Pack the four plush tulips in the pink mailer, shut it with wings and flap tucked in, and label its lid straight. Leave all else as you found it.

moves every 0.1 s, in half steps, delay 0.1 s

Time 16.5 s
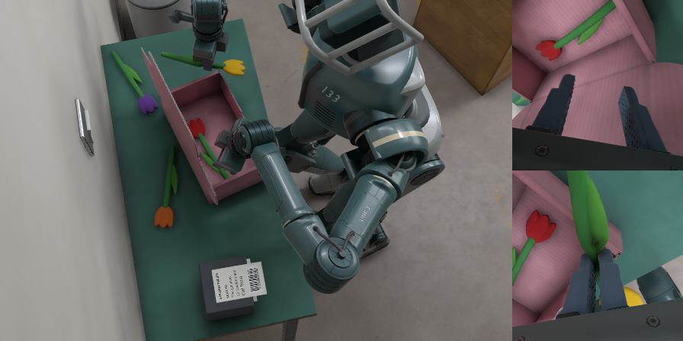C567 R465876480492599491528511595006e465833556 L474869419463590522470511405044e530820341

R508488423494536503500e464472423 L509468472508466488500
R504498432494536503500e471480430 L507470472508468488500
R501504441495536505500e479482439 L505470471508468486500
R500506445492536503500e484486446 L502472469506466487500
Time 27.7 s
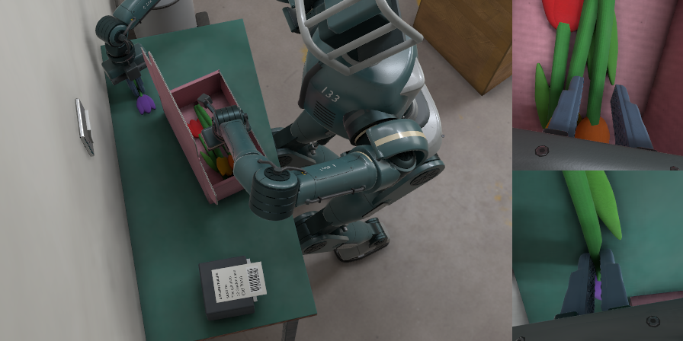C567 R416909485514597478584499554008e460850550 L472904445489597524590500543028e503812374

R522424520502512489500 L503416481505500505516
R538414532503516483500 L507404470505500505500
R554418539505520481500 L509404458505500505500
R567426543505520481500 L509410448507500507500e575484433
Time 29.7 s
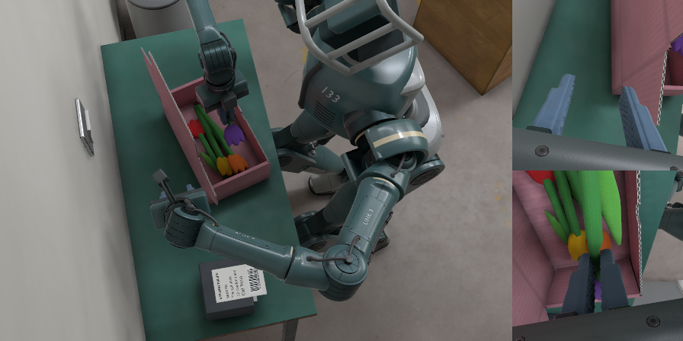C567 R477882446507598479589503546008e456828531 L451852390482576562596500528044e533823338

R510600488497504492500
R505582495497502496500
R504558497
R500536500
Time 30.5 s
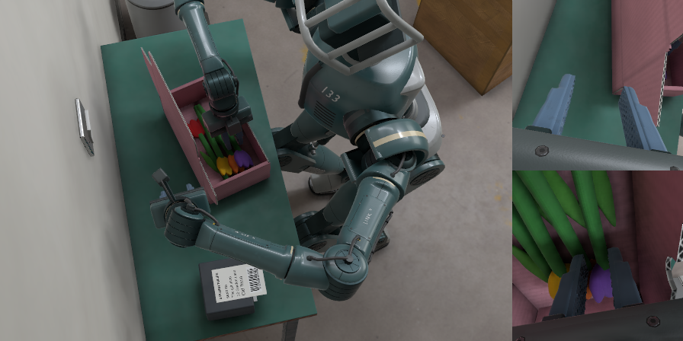C567 R479905443511597477590500543028e453843528 L451852390482577562596500528044e533823338

hold
R500500500
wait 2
R498484502
R496466503498502500500e504476509
R489438508496504503500
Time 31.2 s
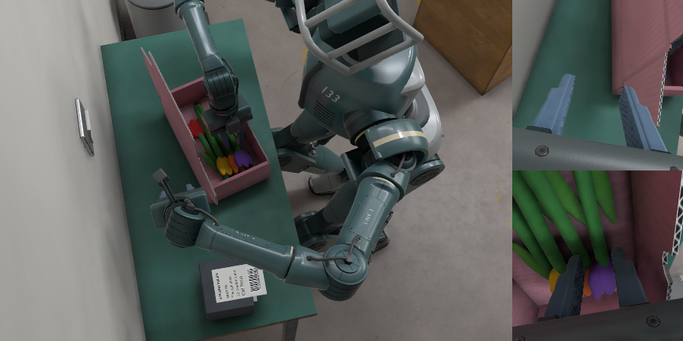C567 R478903443511597476590500543028e453842528 L451852390482577562596500528044e533823338

R481416516494504503516
R466410526493506505500
R453416533491508506500
R438428542489508506500
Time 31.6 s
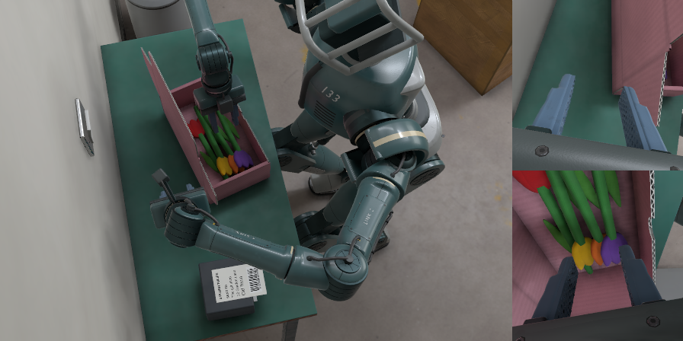C567 R473885448506596471592506539044e456834536 L451852390482576562596500528044e533823338

R430438549487508506500
R429446556487508506500
R430448562488508502500
R437448566489506498500e539506560
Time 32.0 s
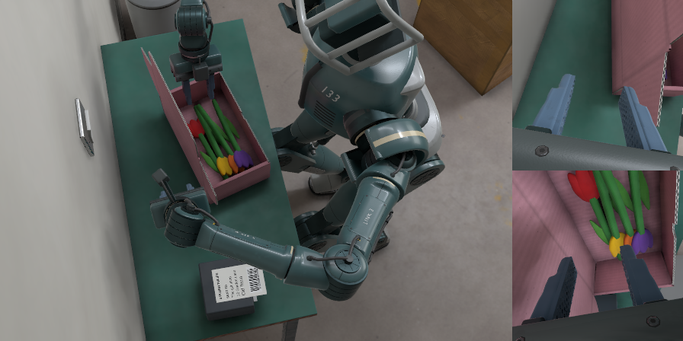C567 R458871460500592462594513532044e463833553 L451852390482576562596500528044e533823338

R444446569493502493500e535502548
R450446572496498487500e529500537
R452448574497498484500
R439454566499498486500
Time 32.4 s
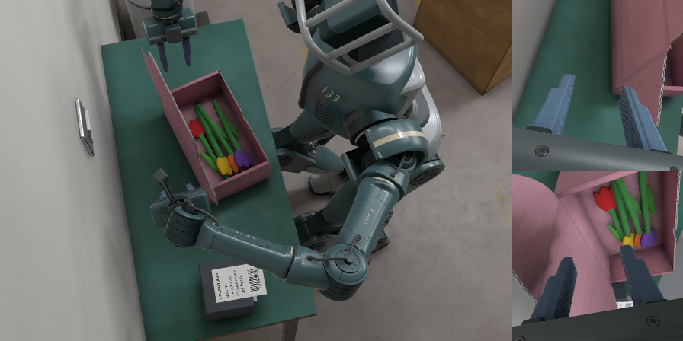C567 R446859476507590456595508531044e471834564 L451852390482576562596500528044e533823338

R424466550504500487500
R412484528507502493500
R409498513508504499500
R429504503509504503500
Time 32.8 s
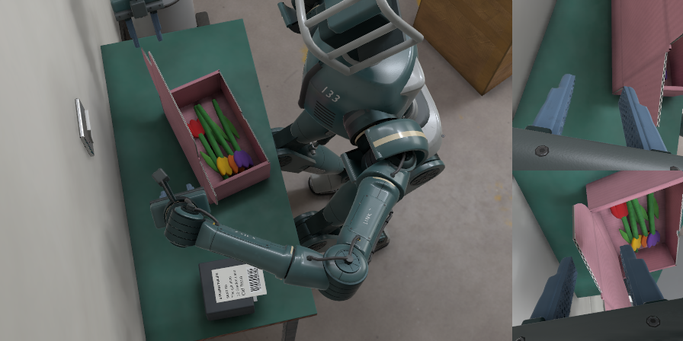C567 R426853486513590458595500530044e467833559 L451852390482577562596500528044e533823338

R453504500507504503500
R477504498
hold
hold
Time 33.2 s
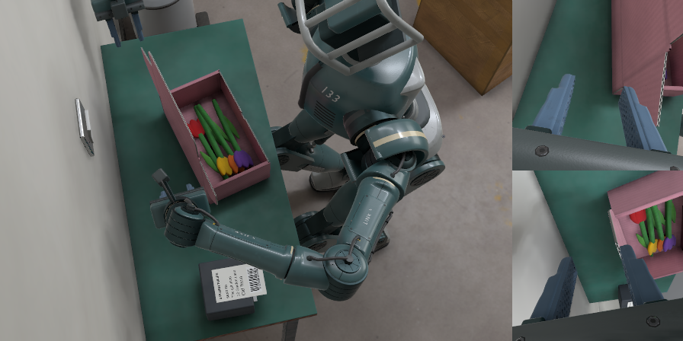C567 R420853486512591461596500529044e465832555 L451852390482577562596500528044e533823338

hold
hold
B499500501
B491497505
B478493512
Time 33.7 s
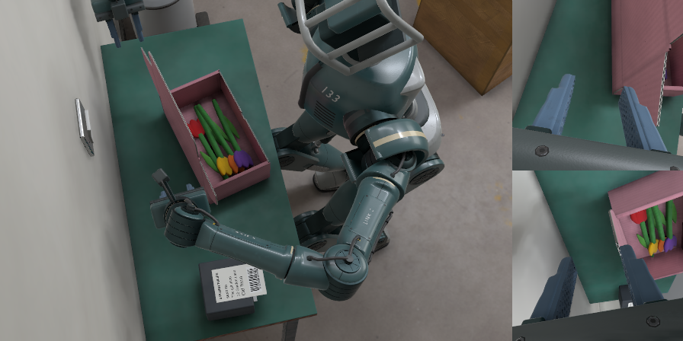C567 R420853486512591461596500529044e465832555 L452853390482577562596500529044e535823339

B465488519
B455484525
B448481530
B448481530
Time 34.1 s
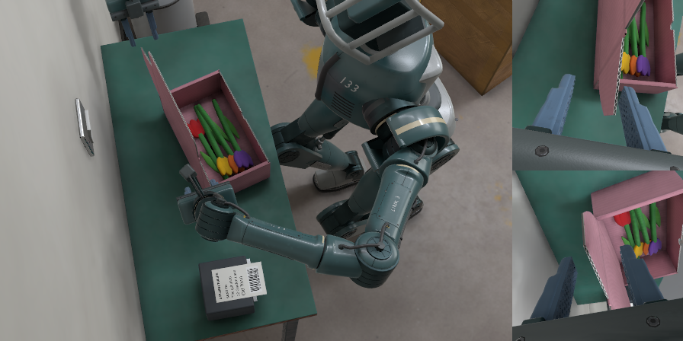C567 R431853487514591462594500534044e471832558 L467853393478576561594500533044e552823346

B453483527
B462487522
B473491515
B488496507
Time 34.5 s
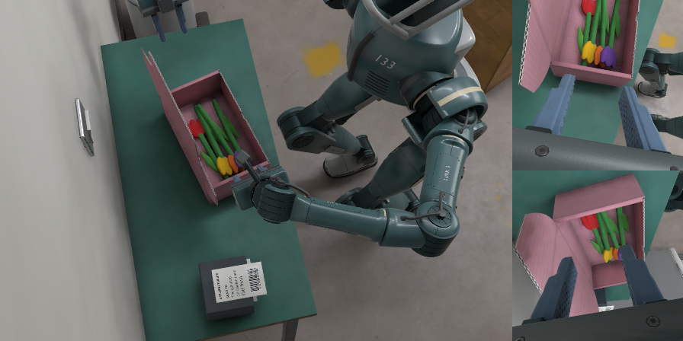C567 R448853491517591463591500542044e483832566 L493852401473577558591500542044e583823362

hold
hold
hold
hold
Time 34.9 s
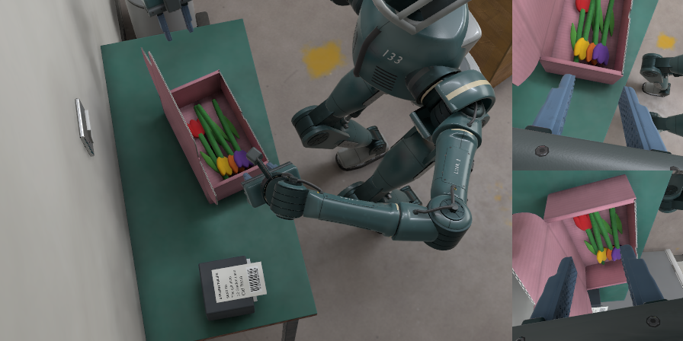C567 R449853491517591463590500543044e483832566 L495853401472577558590500543044e583823362

hold
R487500496 L491502494500498500500
R472500491500500498500 L479504487498498500500
R446502483502500498500 L461510475498496502500
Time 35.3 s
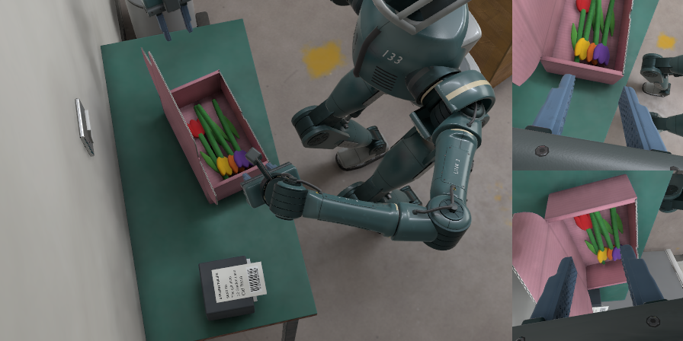C567 R448853491517591463590500543044e482832565 L494852401472577558590500543044e583823362

R424508475 L443516464496494503500
R419524468 L427526454496496503500
R426544465500498502500 L421534455498498502500
R458552469 L432552484502502500500
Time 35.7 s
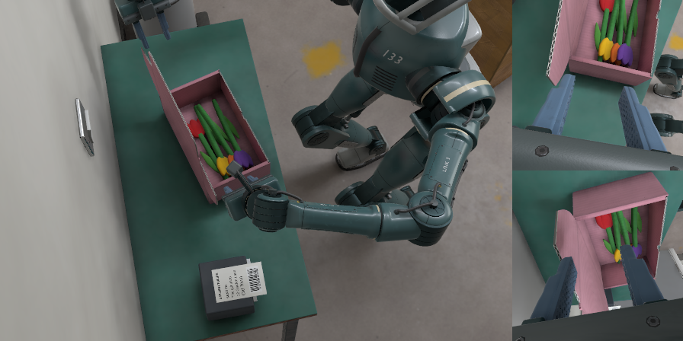C567 R434855486519591464590498543044e478831551 L482856393469577556589503546044e573825366

R487550476 L448564518504506497500
R501534486498502502500 L467554530504504497500
R503518493498502502486 L482536524502500498486e482506511
R502506498 L492520514500500500500e495500505
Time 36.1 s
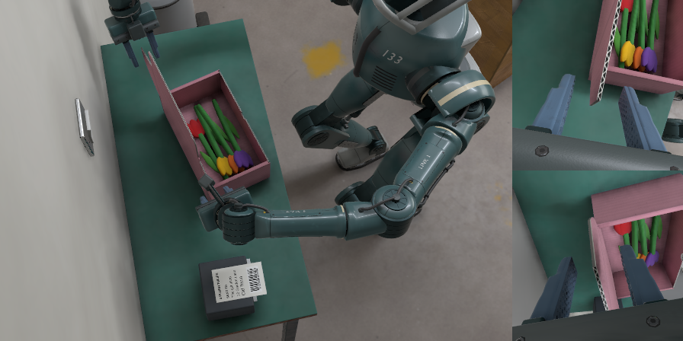C567 R428865481518591464590499543044e476835544 L470868394472577558590500543044e560831371

R500502500500500500460 L497506507500500500460
L500504502500500500500
L500502502
hold
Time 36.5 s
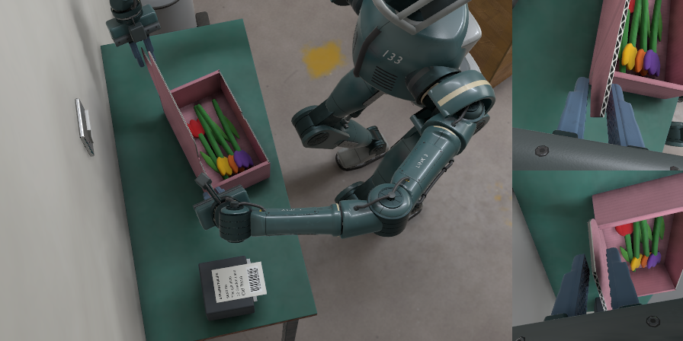C567 R428866481518591463590500543014e476835545 L469871396473577558590500543014e559832372

hold
L500500500
hold
hold
R502500502500506500500 L502500502500494500500
